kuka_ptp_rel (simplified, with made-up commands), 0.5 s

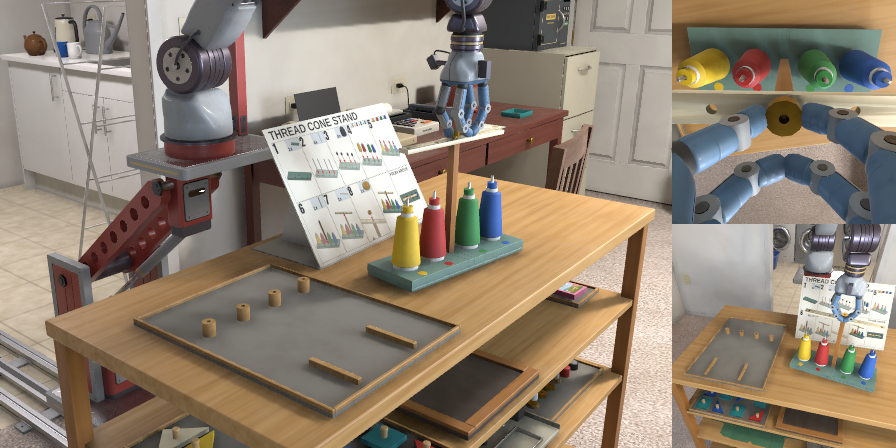R joints -13 36 87 0 58 -69, 809 141 279, 0 0 -100, 13 99 0, 18, tips 18 -17 146, 18 18 146, -18 5 141, -18 -5 141. Torso joints 535. Base. Camera 1521 -1093 564, -61 73 -32, 77 64 0

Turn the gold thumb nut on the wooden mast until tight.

PTP_REL {A1 0.99, A2 -1.78, A3 3.24, A4 -0.07, A5 -1.27, A6 59.60}
GRIP(3.5)
